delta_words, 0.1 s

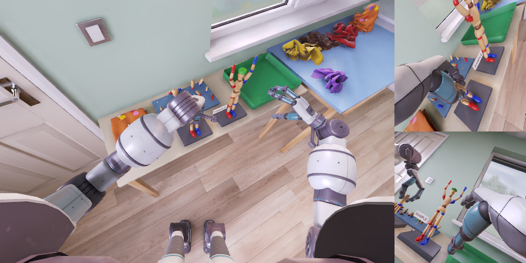R 357 605 467, -66 50 56, -38 -87 33, 119, tips 21 -14 152, 30 130 154, 6 130 154. L -1 644 422, -2 100 0, -18 0 -98, 10, tips 22 -43 153, 34 -73 155, 8 -74 154. Base. Camera 1506, 0 88 47, 100 0 0

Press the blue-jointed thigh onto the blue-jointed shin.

R right 0t500500500i500500500m500500500 L down 7 tipaway 0 close 10t503477493i497512496m500512495 B500500500
